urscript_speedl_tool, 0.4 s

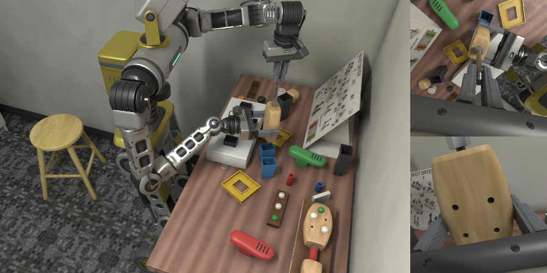R 231 831 912, 100 0 7, 7 0 -100, 83. L 225 641 912, 0 100 0, -98 0 -18, 9. Base. Camera 1037, 0 70 71, 100 1 0

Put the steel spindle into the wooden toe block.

speedl(in_tool([0.000, 0.000, 0.000, 0.00, 0.00, 0.00]), a=5) # right
rq_move(86) # right
speedl(in_tool([-0.001, 0.002, 0.000, 0.00, 0.00, 0.00]), a=5) # left
rq_move(198) # left
set_base([0.000, 0.000, 0.000])
